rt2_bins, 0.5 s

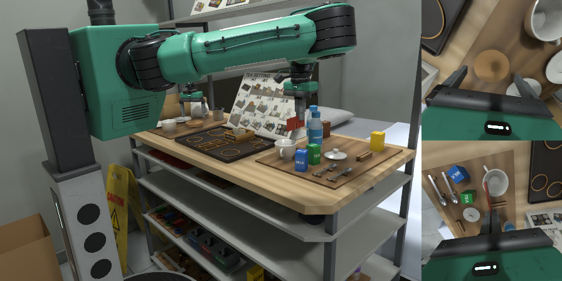R 576 -312 156, 0 0 -100, 5 100 0, 2. L 589 361 71, 0 0 -100, -45 89 0, 110. Base. Camera -306 -942 427, 58 76 -30, 78 -63 -8

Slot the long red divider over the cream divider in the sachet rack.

0 114 222 129 128 128 128 254 128 128 128 128 128 128 0 128 128 128
